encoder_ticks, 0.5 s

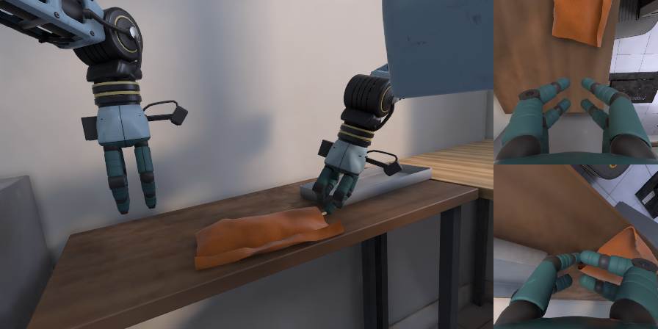R joints 82 44 -113 130 -132 58 161, 360 -64 17, 25 26 -93, -48 87 12, 0, tips 2 1 131, 19 13 106, -19 12 106, -19 -12 106. L joints 108 68 -117 119 -89 78 -139, 412 272 111, 0 0 -100, -99 16 0, 15, tips 18 15 132, 19 -16 131, -19 -16 131, -19 16 131. Torso joints 639. Base. Camera -17 326 216, 85 -49 -18, -51 -85 -11
2978,2552,761,3529,550,2709,3878,0,2,1,131,19,13,106,-19,12,106,-19,-12,106,3276,2819,720,3403,1034,2935,462,15,18,15,132,19,-16,131,-19,-16,131,-19,16,131,639,0,0,2048

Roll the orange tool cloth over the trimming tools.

2972,2529,769,3520,550,2718,3890,0,1,3,131,19,13,106,-19,12,106,-19,-13,106,3276,2819,720,3403,1034,2935,462,15,18,16,131,19,-16,131,-19,-16,131,-19,16,131,639,0,0,2048
